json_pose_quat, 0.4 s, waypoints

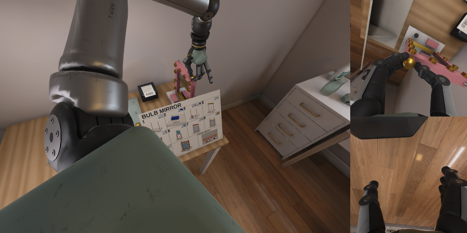R 92 -351 371, 0 -12 -99, 100 4 -1, 126, tips 0 -79 143, 23 77 145, 0 78 144, -23 78 145. L 565 432 1058, 0 0 -100, -5 100 0, 21, tips 0 21 145, 23 -8 146, 0 -18 146, -23 -89 139. Base. Head 49 53. Camera 102 57 1485, 40 45 -80, 75 -66 0
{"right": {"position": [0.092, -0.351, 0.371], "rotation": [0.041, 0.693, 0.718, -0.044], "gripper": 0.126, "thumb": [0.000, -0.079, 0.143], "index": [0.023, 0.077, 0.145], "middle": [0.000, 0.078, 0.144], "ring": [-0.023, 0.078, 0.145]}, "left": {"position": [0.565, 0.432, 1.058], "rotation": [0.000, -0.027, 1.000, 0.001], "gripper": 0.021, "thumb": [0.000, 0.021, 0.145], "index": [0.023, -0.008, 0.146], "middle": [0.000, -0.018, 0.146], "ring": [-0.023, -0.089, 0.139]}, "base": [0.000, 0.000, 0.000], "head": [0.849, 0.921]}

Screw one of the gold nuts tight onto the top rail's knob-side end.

{"right": {"position": [0.092, -0.351, 0.370], "thumb": [0.000, -0.080, 0.143]}, "left": {"position": [0.563, 0.427, 1.058], "rotation": [0.000, 0.419, 0.908, 0.000], "gripper": 0.006, "thumb": [0.000, 0.011, 0.141], "index": [0.023, -0.002, 0.143], "middle": [0.000, -0.009, 0.144], "ring": [-0.023, -0.082, 0.143]}, "head": [0.847, 0.921]}
